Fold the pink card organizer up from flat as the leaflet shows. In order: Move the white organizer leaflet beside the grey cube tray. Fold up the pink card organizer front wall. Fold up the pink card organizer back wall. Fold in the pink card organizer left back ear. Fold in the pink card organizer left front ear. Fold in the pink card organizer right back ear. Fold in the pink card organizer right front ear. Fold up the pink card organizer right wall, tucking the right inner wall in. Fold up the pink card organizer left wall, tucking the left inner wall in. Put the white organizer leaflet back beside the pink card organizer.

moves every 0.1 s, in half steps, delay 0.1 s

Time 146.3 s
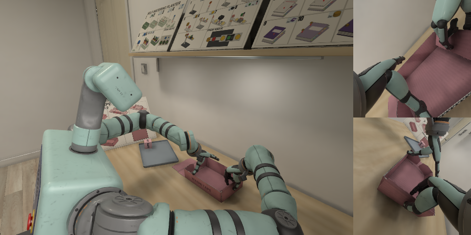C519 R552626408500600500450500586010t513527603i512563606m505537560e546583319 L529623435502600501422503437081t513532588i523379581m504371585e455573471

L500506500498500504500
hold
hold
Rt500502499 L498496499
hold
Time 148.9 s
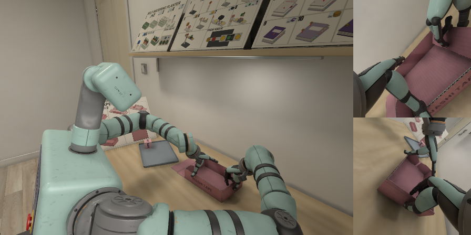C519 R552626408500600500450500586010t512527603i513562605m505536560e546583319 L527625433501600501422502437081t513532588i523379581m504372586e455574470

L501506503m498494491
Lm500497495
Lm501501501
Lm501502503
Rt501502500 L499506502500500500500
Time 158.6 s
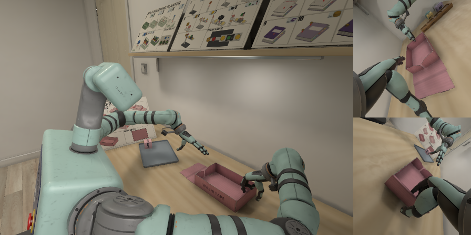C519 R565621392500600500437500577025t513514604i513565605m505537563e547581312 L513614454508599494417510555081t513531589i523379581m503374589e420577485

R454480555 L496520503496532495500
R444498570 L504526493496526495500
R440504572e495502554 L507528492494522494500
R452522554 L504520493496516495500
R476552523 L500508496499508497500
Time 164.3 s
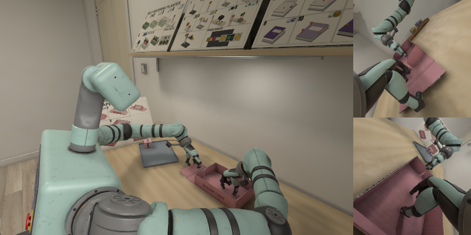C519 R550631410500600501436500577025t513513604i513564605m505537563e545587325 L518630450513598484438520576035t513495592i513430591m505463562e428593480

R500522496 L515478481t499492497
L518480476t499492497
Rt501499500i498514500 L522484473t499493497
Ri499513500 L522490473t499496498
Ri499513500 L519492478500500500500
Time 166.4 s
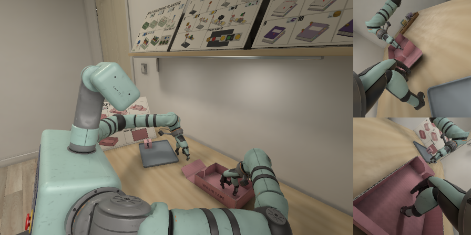C519 R550631410500600501436500577026t513513604i512567605m505537563e545587325 L504625466500600500437500578043t514497600i512420601m505463562e419582485

Lt500507500
Ri500506500
Rt502495501
hold
Rt501503500i501497500m500500499 L503502499
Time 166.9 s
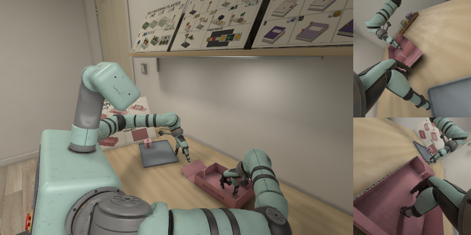C519 R550631410500600500436500577026t513513604i513567605m505537563e545587325 L504625466500600500437500578060t513510603i513411603m505463562e419582485

Rt501510499i501490499m500500497 L505516496504500505500
Rt501516498i502484498 L508524489508500507500
Rm500500497 L520514477
Ri501486498m500500497 L527500467
Rt501510499i500497500 L528500465503500504500i500496499
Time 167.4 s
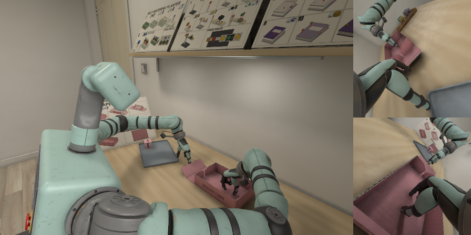C519 R550632410501600499437501577018t512515604i514554604m505537559e545586325 L507628464498600504437496577057t513510603i513418605m505463562e423583484

Rt500499500i498512502m500500502 L528510465506500506500i500488497
Rt501498500i499513502m500500502 L526514469501500503500i500479495
Ri498515502 L524512472493500496500i500470492
Rt501506500i498517502m500500502 L522506473483500489500i501466490
Rt501510500i498520502 L519502474477500483500i501462488
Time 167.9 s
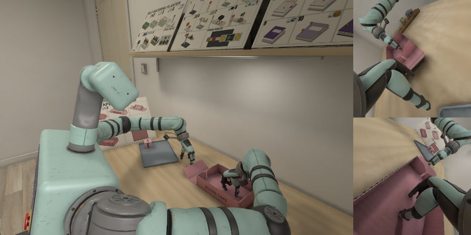C519 R550632410501600499437502577028t512504604i514553603m505537560e545587325 L512628458501600500437500577050t513510603i513433607m505463562e427584483

Rt501512500i498522502m500500502 L519504474477500483500i501463487
Rt501513500i498522501 L517494482480500482500i501487493
Rt501512500i498521501m500500501 L516492479482500483500i500496498e498522495
Rt501512499i498521500 L518496480483500486500i500504502e504520493
Rt501513499i498520500 L511498488i499509505
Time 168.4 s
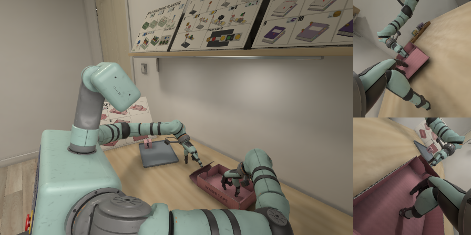C519 R551632409501600500437501577028t512509605i513562604m505536562e545587324 L517627451517597480439526575067t513510603i514399597m505463562e425592481

Rt501514499i498519500 Li499512506
Li499513505
Rt501512499 Li500512504
Ri501500500 Li500510503
Ri501488501 Li500508502
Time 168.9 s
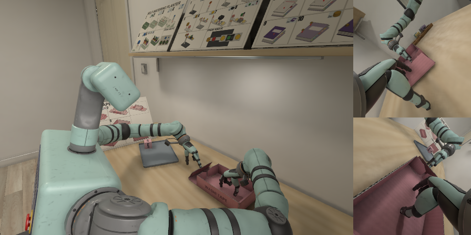C519 R551632409501600499437502577034t513512604i511581605m505536562e545586325 L518627450519596478440529574058t513510603i513417605m505463562e425593481

Rt501512499i501485501 L501502498
Ri502482500
Ri502481500
Ri502481499
Rt501515499i502483499 Li500499500
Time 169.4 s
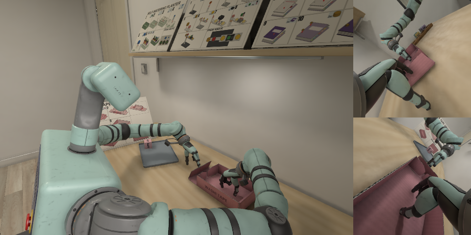C519 R550631410501600500437500577031t513511605i512572605m505536562e545586325 L518627450519596478440529574055t513511603i513424606m505463562e425593481

Rt501515498i502484498
Ri502488499 Li500498500
hold
Ri501499500 Li500497499
Ri500501501 Li500497499
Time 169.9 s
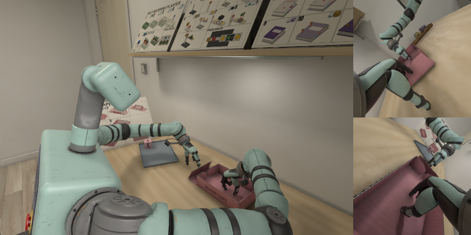C519 R551632409501600499437502577020t513514604i514556604m505536562e545586325 L518627450519596478440529574055t513511603i513423607m505463562e425593481

Ri500503501 Li500496499
Ri500505502
Rt501512499i500507502
Rt501511499i499509502
Ri499510501
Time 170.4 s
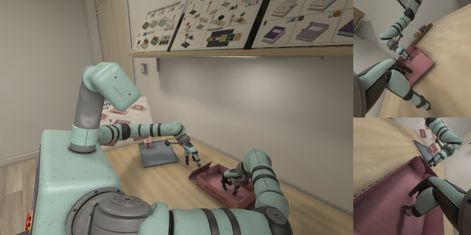C519 R551632409501600500437501577018t513516604i514556604m505536562e545586325 L518627450519596478440529574056t513511603i513420606m505463562e425593481

Rt501509499i499512501
Rt501508499i499514501 Li501499500
Ri499514501
Rt501506500i499515502
Ri498516501
Rt501505500i498517501
Rt501504500i498518501 Li500499500
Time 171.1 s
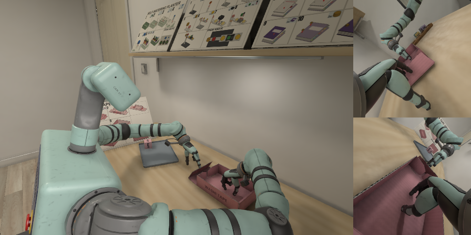C519 R551631409501600500437501577019t513517604i514560605m505536562e545586324 L518627450519596478440529574056t513510603i514421606m505463562e425593481

Rt501504500 Li499500500
Rt501503500i498517500
Rt501502500i498518500
hold
Rt501501500i499516499 Li500499500
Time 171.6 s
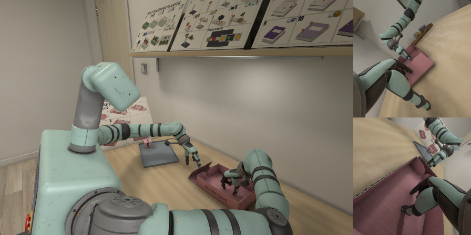C519 R551631409500600500436500577022t513516605i512565605m505536562e545587324 L518627450519596478440529574056t513510603i513421606m505463562e425593481

hold
Rt501500500
Rt501501500i500501500
Ri501489501
Rt501502500i501486501 L503500499
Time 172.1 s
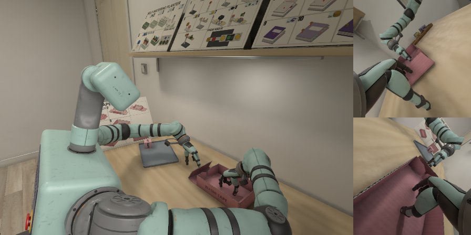C519 R550632410501600499437501577032t513513604i511580605m505536562e545586325 L518627450519596478440529574056t513510603i513421606m505463562e425593481

Ri502484500 Li500498499
Ri502482500
Rt501504500i502482499
Ri502482499
Rt501506501i502482499 Li500499500
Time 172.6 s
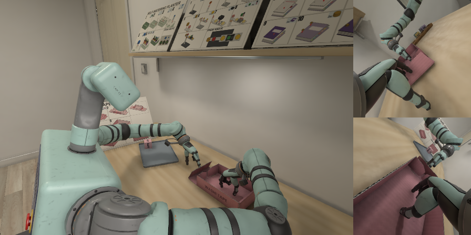C519 R550632410500600500436500577031t513511604i512572605m505536562e545587325 L518627450519596478440529574056t513510603i513420605m505463562e425593481

Ri502485499
Li500500501
Rt501506500
Ri500502500 Li500501500
Rt501504500i499509501 Li500500499
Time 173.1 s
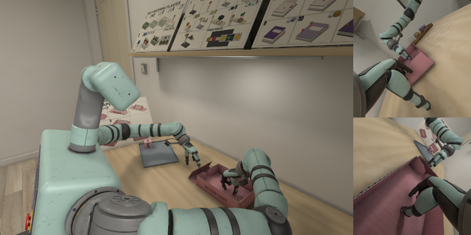C519 R550632410501600499437501577019t513514605i514554604m505536562e545586325 L518627450519596478440529574056t513510603i513421606m505463562e425593481

Rt501503500i499511501 Li500499499
Ri499512501 Li500497499
Rt501502500i499512501
Ri498512501 Li500498500
Rt501501500i498512501 Li500499500
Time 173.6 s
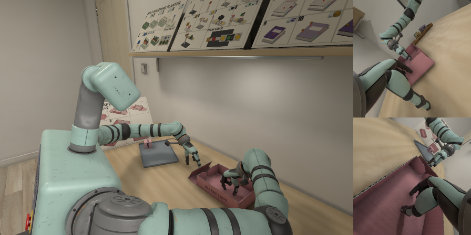C519 R551632410501600499437501577020t513515604i514559604m505536562e545586325 L518627450519596478440529574056t513510603i513421605m505463562e425593481

Ri498513501 Li500500501
Rt501500500
Rt501500501i499514502 Li500501500
Li500500499
Rt501499501i499515501 Li500498499
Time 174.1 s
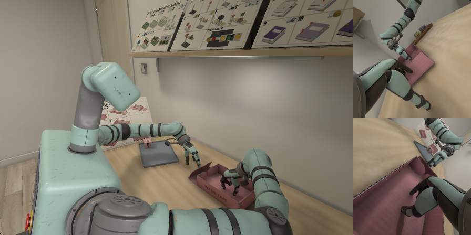C519 R550632410501600500436500577021t513515604i513562605m505536562e545587325 L518627450519596478440529574055t513510603i513422606m505463562e425593481

Ri499516500
Rt501498500i499517500
hold
Rt501498500i499515500 Li500499500
Rt501497500
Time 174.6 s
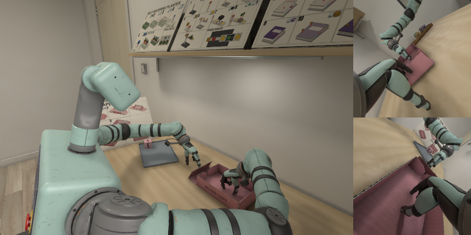C519 R550631410500600501436500577023t513515604i513564605m505536562e545587324 L518627450519596478440529574056t513510603i513421606m505463562e425594481

hold
hold
Rt501496501
Ri499516499
hold
Rt501496501 Li501500500
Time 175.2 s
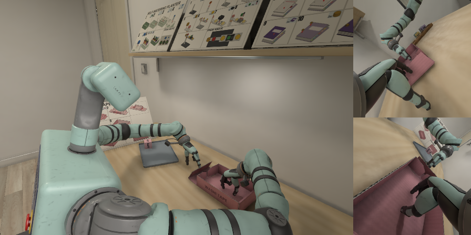C519 R550631410500600501436499577028t513514604i512572606m505536562e545587324 L518627450519596478440529574056t513510603i513421606m505463562e425593481

Ri500496500
Ri501488501
Ri501486501
Ri502485500 Li500499500
Rt501500500i502485500
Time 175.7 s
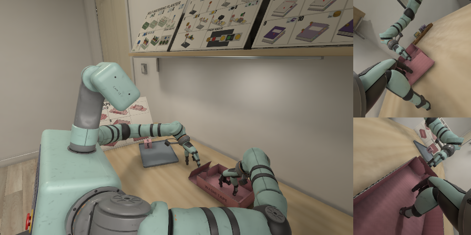C519 R550631410501600500437501577032t513511605i512575605m505536562e545586325 L518627450519596478440529574055t513510603i514422606m505463562e425593481

Ri502485499
Rt501501500i502486499
Rt501502500i502485499 Li499499500
Ri501487499
Rt501502500
